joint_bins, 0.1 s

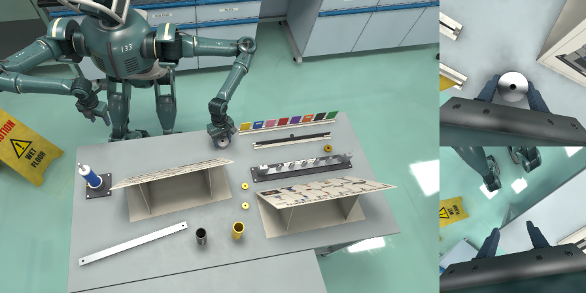R joints 105 29 -96 123 -78 84 -74, 328 -62 131, 0 -1 -100, 22 97 -1, 57. L joints 112 100 -125 123 -113 73 58, 343 456 23, 23 13 -96, 50 -87 0, 56. Torso joints 281. Base. Camera 996 430 1170, -48 1 -88, -3 100 3

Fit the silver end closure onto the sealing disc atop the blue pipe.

128 128 128 128 128 128 128 132 129 128 131 129 130 132 128 106 128 128 128 128
